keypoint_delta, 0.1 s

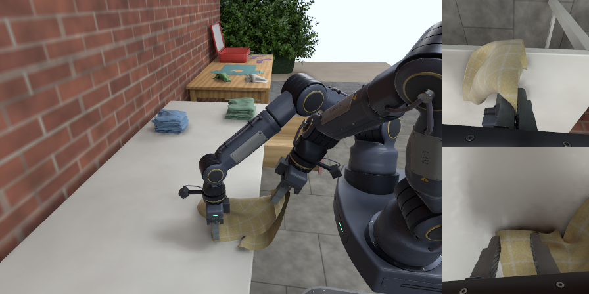R -33 634 670, 0 100 0, -4 0 100, 38. L 134 476 620, -40 91 10, -23 0 -97, 2. Base. Camera 1457, -1 46 89, 100 3 0

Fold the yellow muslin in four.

R500504500 L500500500499500496501500505 B500500500
